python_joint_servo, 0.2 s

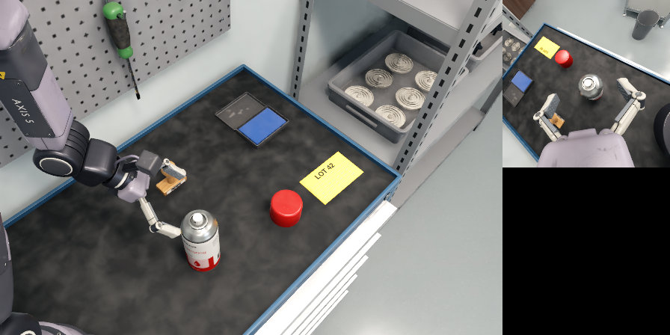R joints -39 32 146 86 -43 -3, 298 67 205, 49 -48 -72, -70 -71 0, 92. Camera 117 -251 810, 42 39 -82, 71 -71 2
arm.servo_j([-0.683, 0.559, 2.543, 1.496, -0.758, -0.050])
arm.gripper.move(0.092)

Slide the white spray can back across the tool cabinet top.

arm.servo_j([-0.688, 0.538, 2.540, 1.530, -0.758, -0.088])
